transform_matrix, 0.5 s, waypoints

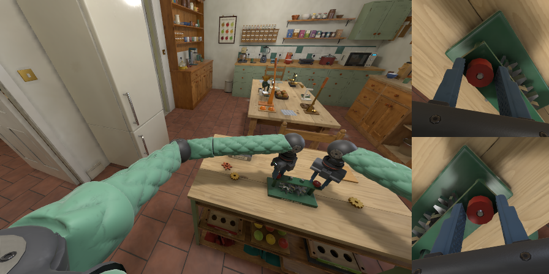R 714 -361 918, 0 0 -100, -52 -85 0, 37. L 711 -185 917, 0 0 -100, 66 -75 0, 37. Base. Camera 149 21 1500, 77 25 -58, 31 -95 -1
right matrix: 0.851 -0.525 -0.001 0.714 -0.525 -0.851 0.003 -0.361 -0.002 -0.002 -1.000 0.918; gripper: 0.037
left matrix: 0.754 0.656 0.003 0.711 0.656 -0.754 -0.001 -0.185 0.001 0.003 -1.000 0.917; gripper: 0.037
base: 0.000 0.000 0.000

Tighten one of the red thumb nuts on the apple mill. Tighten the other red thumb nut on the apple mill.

right matrix: 0.828 -0.561 0.003 0.714 -0.561 -0.828 0.001 -0.362 0.002 -0.003 -1.000 0.918; gripper: 0.000
left matrix: 0.782 0.623 0.001 0.711 0.623 -0.782 0.000 -0.185 0.001 0.001 -1.000 0.918; gripper: 0.000
